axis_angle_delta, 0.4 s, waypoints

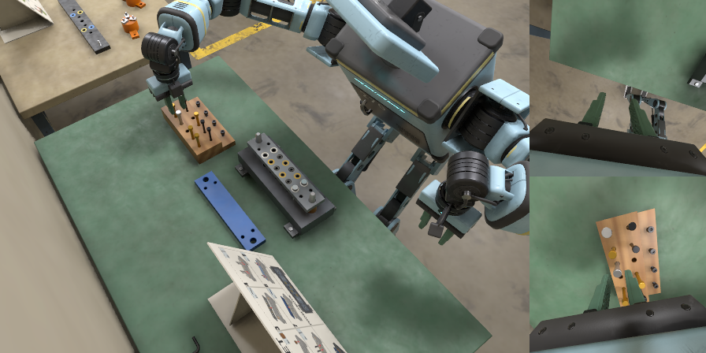R 560 -408 120, 0 0 -100, -99 10 0, 26. L 371 333 173, 0 1 -100, 0 -100 -1, 42. Base. Camera 916 437 1028, -35 -44 -82, -76 65 -3

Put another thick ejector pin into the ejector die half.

right position: 0.0 -0.1 -1.6; rotation: -0.73 -0.65 0.22 0.2
left position: 0.0 0.0 0.0
base: 0.0 0.0 0.0
